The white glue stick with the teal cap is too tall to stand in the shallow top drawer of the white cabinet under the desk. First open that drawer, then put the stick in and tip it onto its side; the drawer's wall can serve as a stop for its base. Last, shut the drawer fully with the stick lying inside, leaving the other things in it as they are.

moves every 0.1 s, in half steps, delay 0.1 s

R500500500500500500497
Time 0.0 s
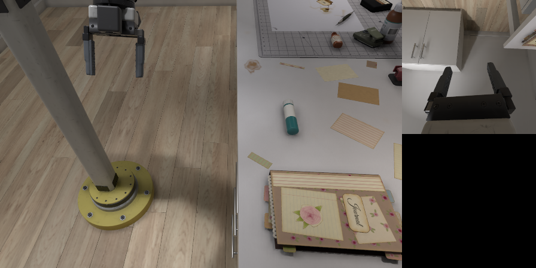C548 R464568344491580441599512502068

R504516507505500502500
R511540520515500506495
R520566533522498509500
R527586542529498511494
R531598547534500507500
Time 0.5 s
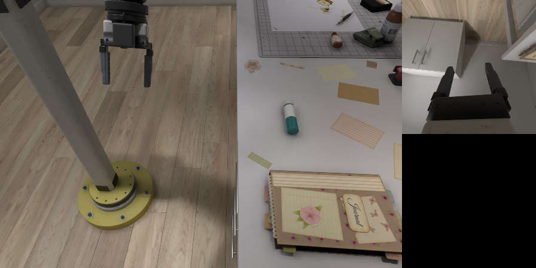C548 R467581350486587453598518505054

R531598548536502500495
R531596548536506494500
R531592547535508490496
R526578540530508488500
R521558531521506487500
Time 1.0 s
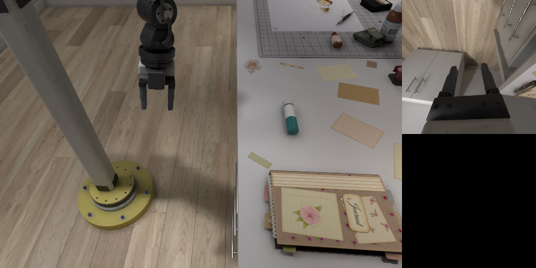C548 R475605362489598483599512505045

R517544526517506488500
R515540525516506490500
R520554527516508486495
R532576531516512480500
R536576530514512478496
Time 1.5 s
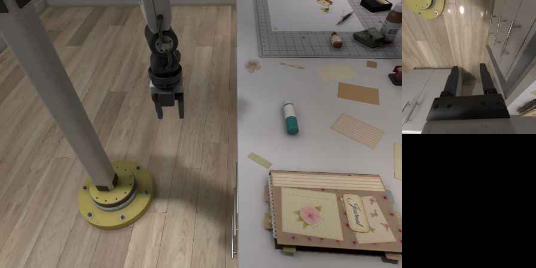C548 R481621370501600499600499498040

R529556518505508484500
R525540506500506487500
R522534503498504488500
R522534503496504489500
R527538504496504489500
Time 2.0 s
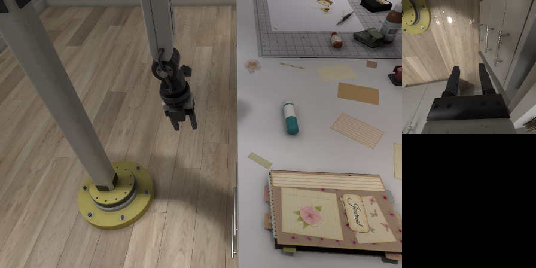C548 R488633373514599500599486493036

R540550499491506486500
R554562492485506482497
R564568484478506480500
R570568476472506480500
R565560474471506484500
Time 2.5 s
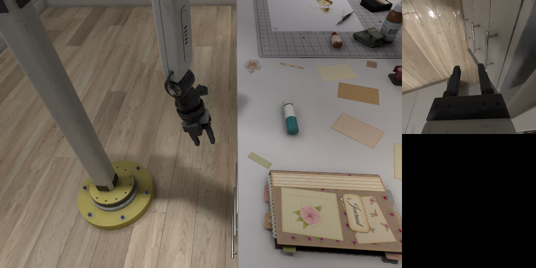C548 R503649370529594484595469491033

R556548477475506489500
R540532482483506493500
R524518490490504495500
R511508494495502498500
hold
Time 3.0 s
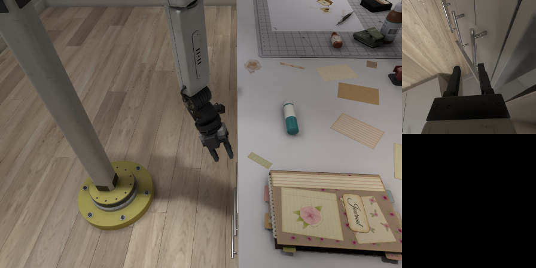C548 R512657366534589469592462492033

R502500499
hold
hold
R507514496
R520532489
R528550484
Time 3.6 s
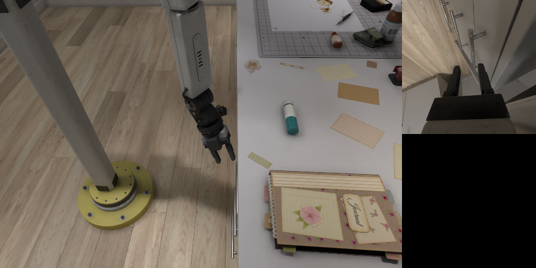C548 R515660365534589469592462492033

R535560480
R533558480
R526550483
R516538486
R511526490
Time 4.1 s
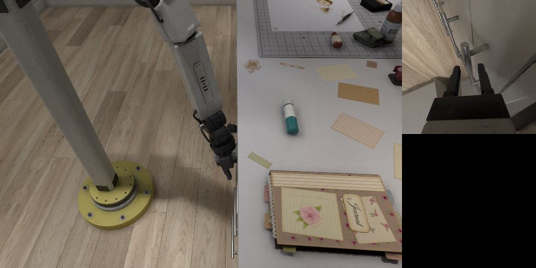C548 R522674360534589469592462492033

R506514494
hold
R502502499
R502500499499500498475
hold
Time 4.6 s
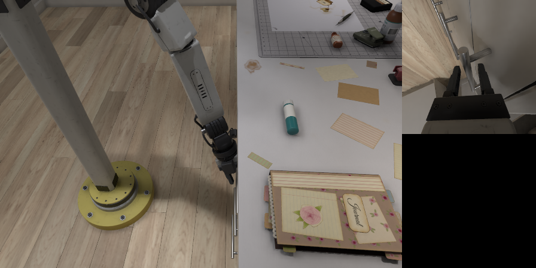C548 R523676359535589469592461492031

R498500501
hold
hold
hold
R488500502500500500490
R472500503
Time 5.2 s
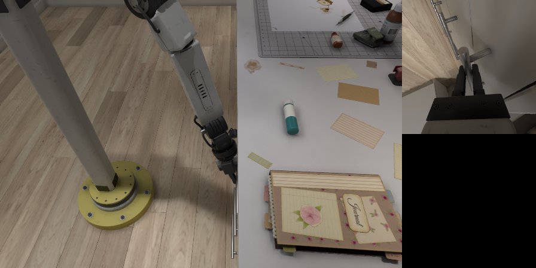C548 R522676359535588469592461492012

R444500504
R422500507499500503500
R406500509
R399500509501500502500
R393500509
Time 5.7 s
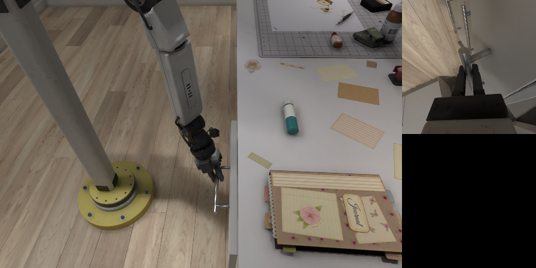C548 R502676361535588469592461492012

R396500510
R398500510
R397500508
R395500508
R397500508
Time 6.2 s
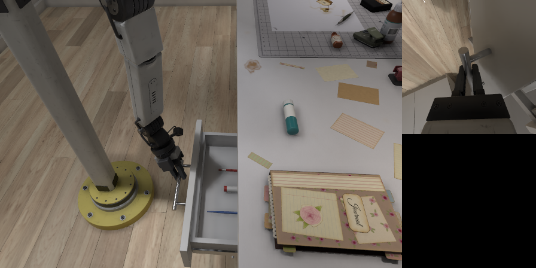C548 R474676364535589470592461492012

R401500508
R407500506
R425500504
R448500503
R475500500
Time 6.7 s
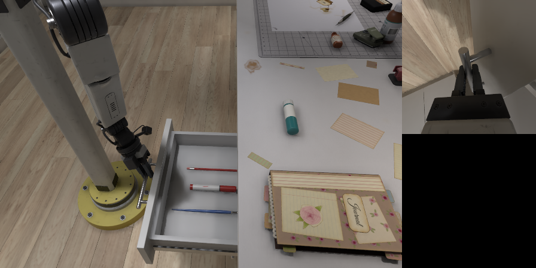C548 R453676366535589470592461492012

R491500499
hold
hold
R499500498498502501516
hold
hold
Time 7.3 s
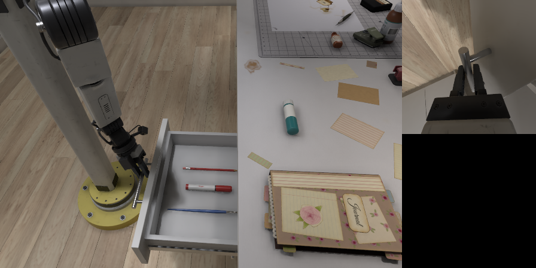C548 R452676365535588469592461492028

hold
hold
hold
R495490504503508501500
R490476508506518500500
R485464511508526499500
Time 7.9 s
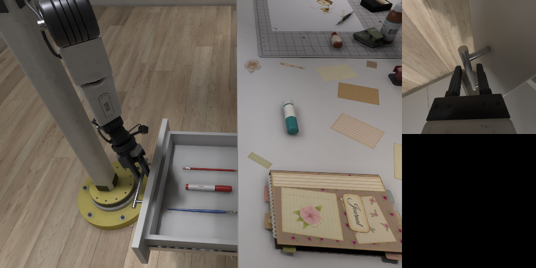C548 R451674366532589469591462485028

R482458515508532499500
R480454515508536499500
R482452515508536497500
R488450515508536497500
R496448514508536497503
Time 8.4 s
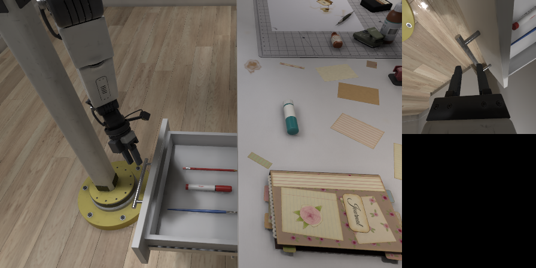C548 R446663370524591467582462458028

R510444509507536496500
R523440507504536492500
R540440501501534489500
R554442496501534485500
R557448493503534484500
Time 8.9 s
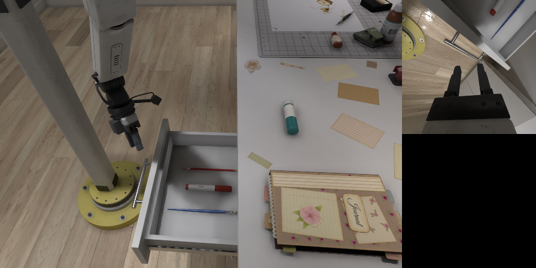C548 R454645371520591463558459430031

R555452494503532484504
R551454495506532485500
R549456496507534485503
R547460495507534485500
R545462495507532485500
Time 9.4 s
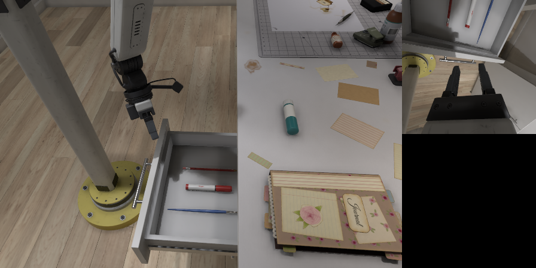C548 R468633370520590461528457414035

R545462495508532487500
R546462497510532486500
R543462496510534486503
R541462497508534487500
R541462497508532487500
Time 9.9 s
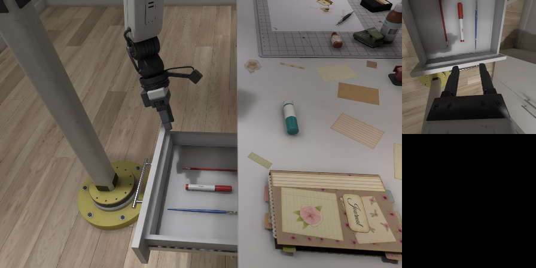C548 R480623369520590463494463407038

R543462496508532487500
R547462495506534487500
R549462496504534486503
R551462495502534487500
R551466495502534487500
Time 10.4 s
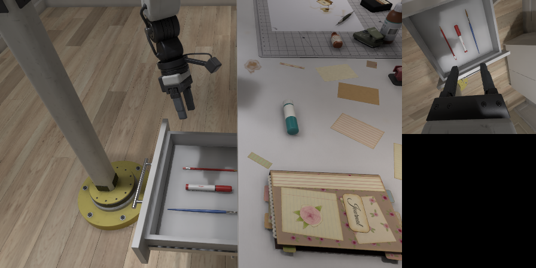C548 R492612368520590461461470413041

R551470495503532484500
R551472495503532484500
R552474497503532484500
R554478498503534484503
R554482498503534484500
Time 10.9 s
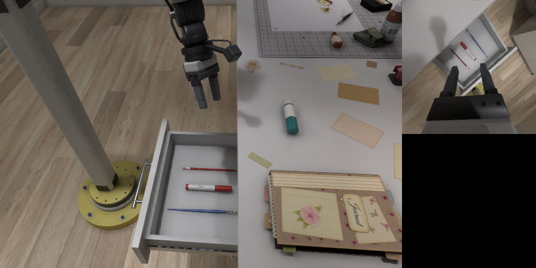C548 R506605368520588457433480429041

R553484501503532484500
R555486500504532482500
R554488498504532482500
R555492500505532484500
R556494502506532485500
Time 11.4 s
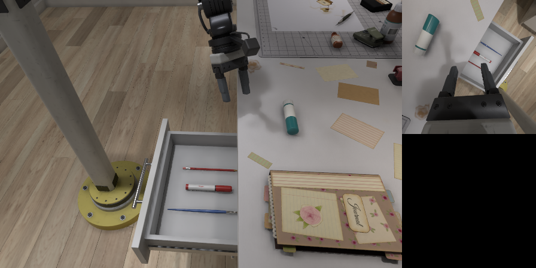C548 R521602368520587455412495452044

R557496500506532485500
R559498499504534486500
R558500502504534488500
R558500503507534489500
R556500502510534492500
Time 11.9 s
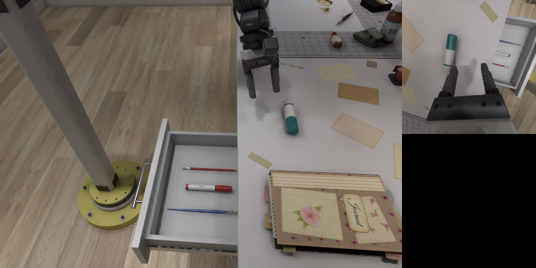C548 R537601368516587453402508482044

R552500503510534492500
R544500504513528494500
R535502503513522494500
R523502500509514495500
R513500502506508498500
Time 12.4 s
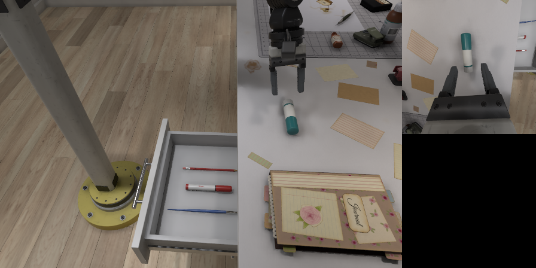C548 R547601369510591459401514506044

R504500501502504499500
R502500499500502500500
hold
hold
R499520490
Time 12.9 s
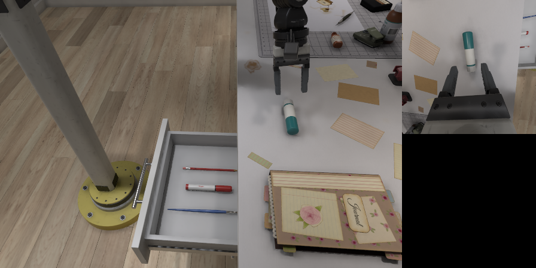C548 R548601369509591460401514508044

R500538481
R500548477
R503548478
R504542480
R504532486
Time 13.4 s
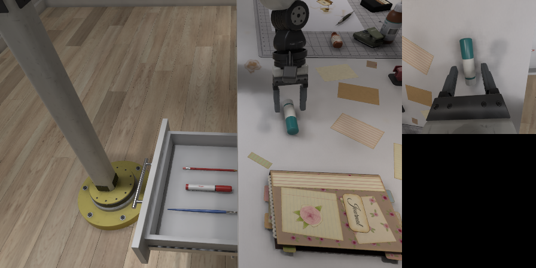C548 R549613364509591460401514508044

R502518493
hold
hold
R500500500500500500460
R500500500500500500460
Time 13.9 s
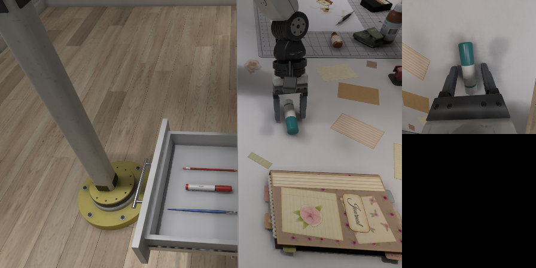C548 R549615363509591460401514508044

R500500500500500500460
R500500500500500500477
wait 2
R497476499495492498500
R492454501492484496500
R477444506491474499500
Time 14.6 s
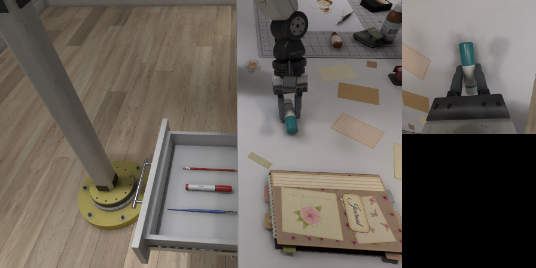C548 R548612362512590458401515504023

R458448512492468501500
R437468519496466506500
R420490525499466511500
R410502528499466515500
R408504527499466517500
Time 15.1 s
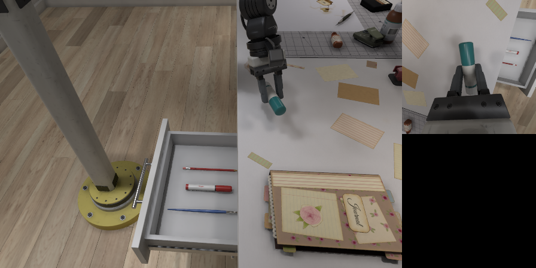C548 R533603367521589460404510474023

R410506527498466518500
R414506527497466516500
R420510525497466516500
R429518522496466514500
R442528522497464510500
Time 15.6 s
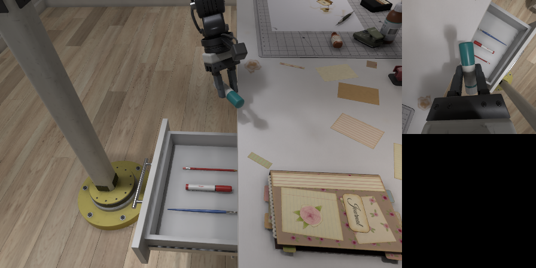C548 R510605374519591464416496445023

R452540521501464508500
R466552518504464505500
R482562515506466500500
R498574513511466494500
R510582511512466492500
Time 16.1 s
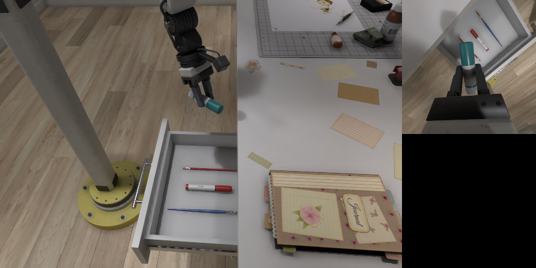C548 R501619379526593473439495421023

R518588511512466492500
R524592509513464494500
R524594509511464494500
R523590507509464495500
R522584507505464496500
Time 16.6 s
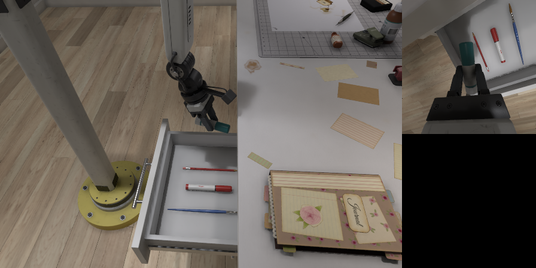C548 R506643381537593494467507406023

R519576506501466497500
R515560506501472497500
R510542503499480498500
R505522502
R503506501
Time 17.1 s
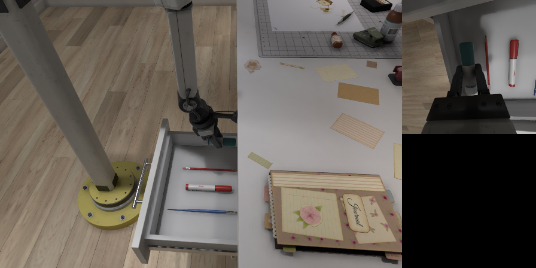C548 R510660383539592505491509401023

hold
hold
R504522499
R508548499
R508564499
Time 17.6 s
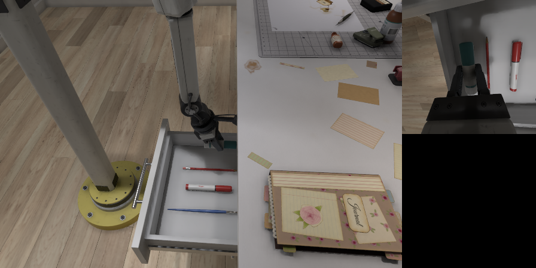C548 R511665383539592505491509401023

R508566499
R504554501
R502538499500498500510
R502520499
hold
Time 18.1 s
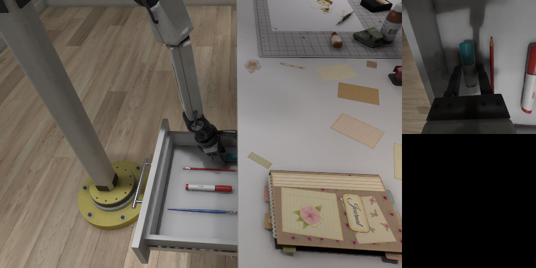C548 R512677382539592505492509401033

hold
hold
hold
R498472501
R497442499497498499500
R497416497493494498500
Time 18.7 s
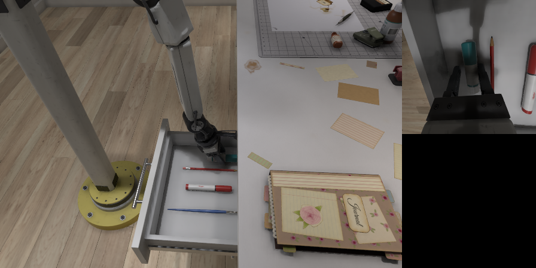C548 R512673383539592505492508401033

R490404497490494497500
R470406491487496498500
R444422483483500499500
R418450475482504502500
R401476470483508506500
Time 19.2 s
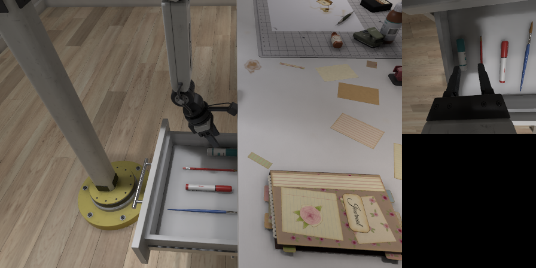C548 R503651380541591495495497400033

R394494468482512508500
R392500469480512509500
R390502470480512511500
R390502470481514513500
R392500467482516517500
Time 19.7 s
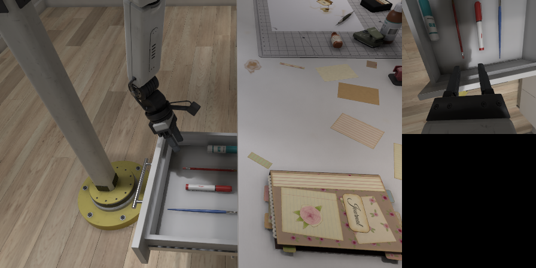C548 R475649371532592475486479403033

R390502470483518518500
R393512471487518519500
R398528473492518520500
R420558481494512519500
R445584487495504516500
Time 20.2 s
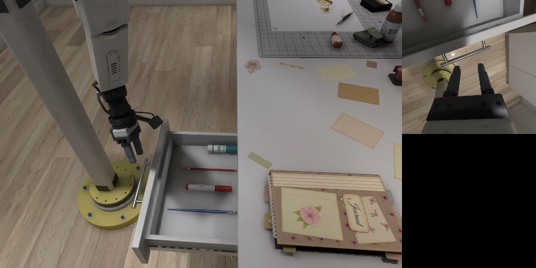C548 R447653363511591461476465410033

R475596494496496514500
R497594499499490509500
R515572499499486504500
R525544498499486503500
R518520498
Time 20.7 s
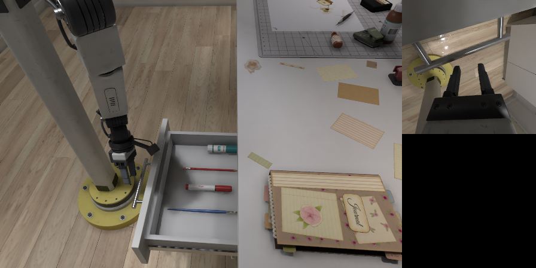C548 R444676362506591459486460409033

R508506499
hold
hold
R512500498
R528500497
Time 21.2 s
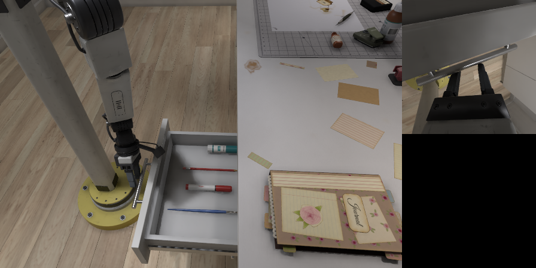C548 R446677362507591459488460409033

R549500496502498495500
R568500494503498490500
R586500492506498487500
R600500489507498485500
R608500489507498485500
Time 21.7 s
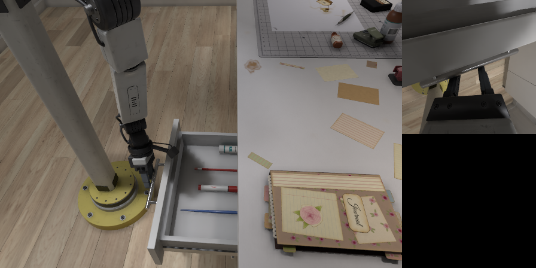C548 R462678360513592463487464408033

R611498490507498485500
R611498490507498483500
R608498489507498483500
R606498489507498485500
R606500489507498485500
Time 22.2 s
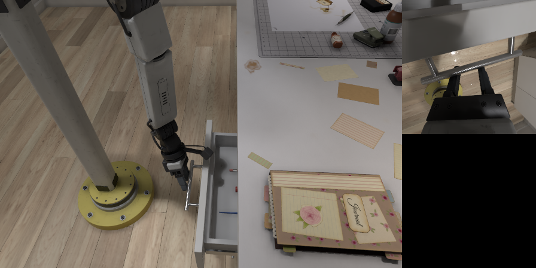C548 R490678358526591469484473405033

R606500489507498483500
R601498491507498485500
R584498492504498488500
R566498494503498490500
R546500497
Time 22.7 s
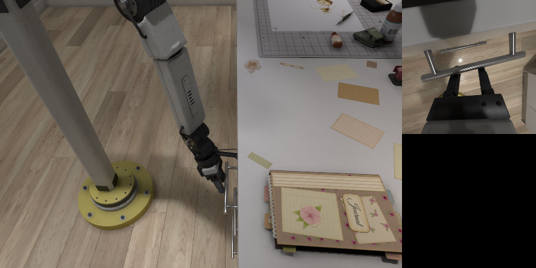C548 R515678356538589475483480404033

R531498498
R515500499
hold
hold
R491484499499500498507
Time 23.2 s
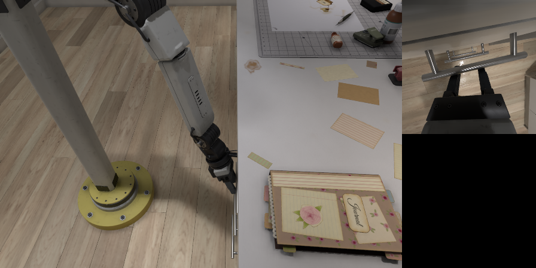C548 R520679356539589476483481403033

R475468502499500498522
R455458505500502500500
R442452505
R441450505501500502510
R443452507
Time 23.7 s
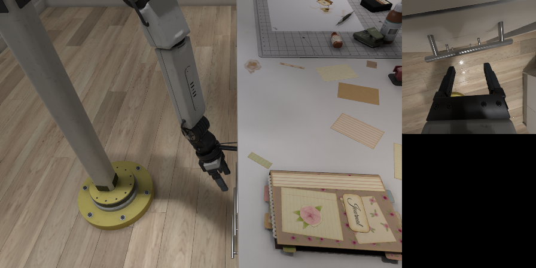C548 R510669357540588475483481403064

R453460505500500500503
R467472503
R482486502
hold
hold
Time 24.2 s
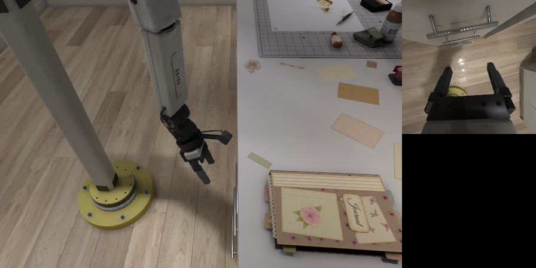C548 R501661358539589475483481403068

hold
R500500500
hold
hold
hold
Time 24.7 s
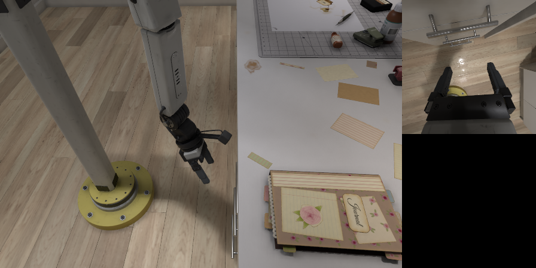C548 R501661358539589475483481403068

hold
hold
hold
hold
hold
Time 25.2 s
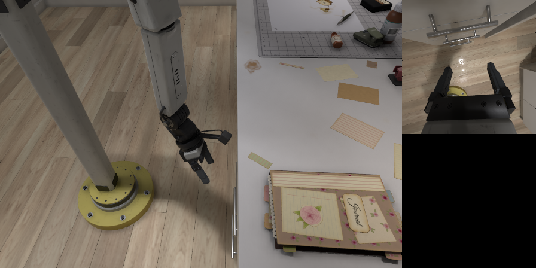C548 R501661358539589475483481403068

done
